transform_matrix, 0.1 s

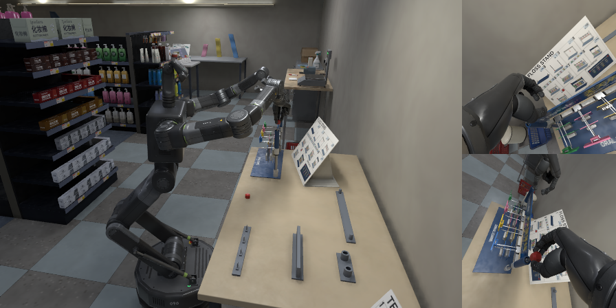R 569 24 334, 0 0 -100, 58 82 0, 17, tips 15 29 124, 24 60 125, 6 60 125, -10 42 56, -22 41 51. L 640 289 339, 9 -2 -100, -96 26 -9, 21, tips 15 -29 125, 23 -65 125, 6 -65 126, -10 -40 66, -22 -39 59. Base. Camera 219 -1536 827, 6 91 -40, 100 -6 1
right matrix: -0.818 0.575 -0.001 0.569 0.575 0.818 -0.004 0.024 -0.002 -0.003 -1.000 0.334; gripper: 0.017; thumb: 0.015 0.029 0.124; index: 0.024 0.060 0.125; middle: 0.006 0.060 0.125; ring: -0.010 0.042 0.056; little: -0.022 0.041 0.051
left matrix: -0.262 -0.961 0.092 0.640 -0.965 0.262 -0.017 0.289 -0.008 -0.093 -0.996 0.339; gripper: 0.021; thumb: 0.015 -0.029 0.125; index: 0.023 -0.065 0.125; middle: 0.006 -0.065 0.126; ring: -0.010 -0.040 0.066; little: -0.022 -0.039 0.059
base: 0.000 0.000 0.000

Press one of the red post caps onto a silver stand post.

right matrix: -0.817 0.577 0.000 0.568 0.577 0.817 -0.002 0.023 -0.001 -0.002 -1.000 0.333; gripper: 0.002; thumb: 0.016 0.051 0.116; index: 0.022 0.049 0.121; middle: 0.005 0.049 0.120; ring: -0.010 0.043 0.055; little: -0.021 0.041 0.052
left matrix: -0.263 -0.960 0.093 0.640 -0.965 0.262 -0.018 0.288 -0.007 -0.094 -0.996 0.340; index: 0.023 -0.064 0.125; middle: 0.006 -0.065 0.125; little: -0.021 -0.039 0.059
base: 0.000 0.000 0.001
